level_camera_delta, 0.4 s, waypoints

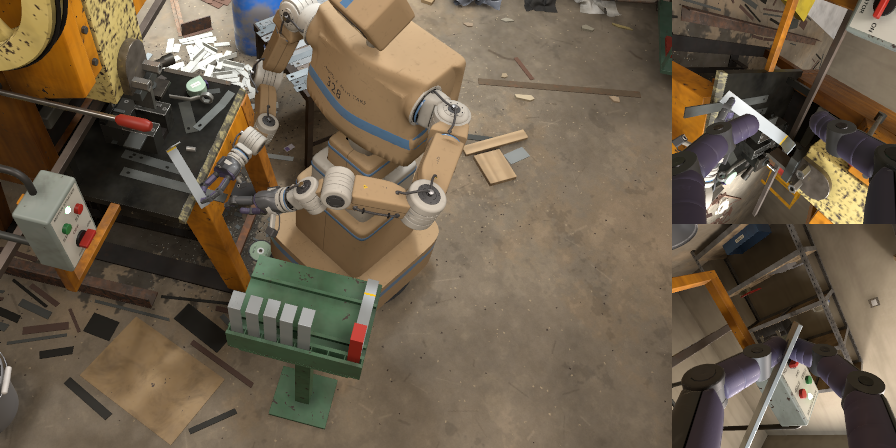R -303 1585 1145, -56 16 -82, 68 -48 -56, 0, tips 0 -5 145, 0 8 146. L -175 1371 966, -78 58 24, -63 -74 -25, 36, tips 0 27 146, 0 -26 147. Base. Camera 1655, 4 83 56, 100 -5 0

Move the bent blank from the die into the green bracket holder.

R561473404512451518500t500529481i500462472 L510459439484521527501t500501500i500500500
